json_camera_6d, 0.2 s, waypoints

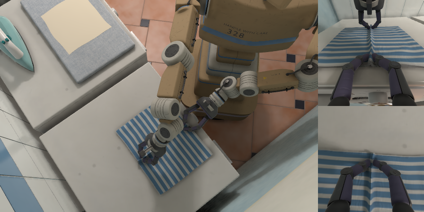R -58 202 1116, -41 56 72, -61 -75 23, 1, tips 0 -7 145, 0 10 146. L 104 80 1152, -74 65 16, -61 -76 22, 0, tips 0 8 146, 0 -9 147. Camera 1993, -2 -27 -96
{"right": {"position": [-0.058, 0.202, 1.116], "rotation": [-0.675, 0.348, -0.651, -0.614, -0.755, 0.232], "gripper": 0.001, "thumb": [0.000, -0.007, 0.145], "index": [0.000, 0.010, 0.146]}, "left": {"position": [0.104, 0.080, 1.152], "rotation": [-0.265, -0.069, -0.962, -0.612, -0.759, 0.223], "gripper": 0.000, "thumb": [0.000, 0.008, 0.146], "index": [0.000, -0.009, 0.147]}}

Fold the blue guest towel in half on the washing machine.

{"right": {"position": [-0.058, 0.203, 1.121], "rotation": [-0.676, 0.354, -0.646, -0.614, -0.755, 0.229], "gripper": 0.000, "thumb": [0.000, 0.018, 0.130], "index": [0.000, -0.026, 0.122]}, "left": {"position": [0.105, 0.081, 1.157], "rotation": [-0.275, -0.065, -0.959, -0.611, -0.758, 0.227], "gripper": 0.000, "thumb": [0.000, -0.020, 0.130], "index": [0.000, 0.029, 0.121]}}
